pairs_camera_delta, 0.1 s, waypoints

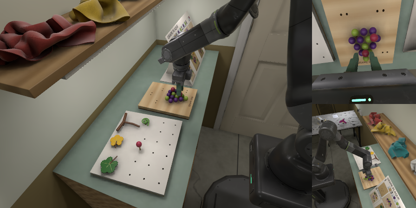R 112 -62 782, 7 72 69, 35 -66 66, 29. Base. Camera 583, -6 -72 -69

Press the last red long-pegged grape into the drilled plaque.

position x=-59 y=+60 z=-63 rotation rx=+0.1 ry=-0.3 rz=+0.1 grip=+7 | base forward=+1 left=+0 turn_left=+0.0
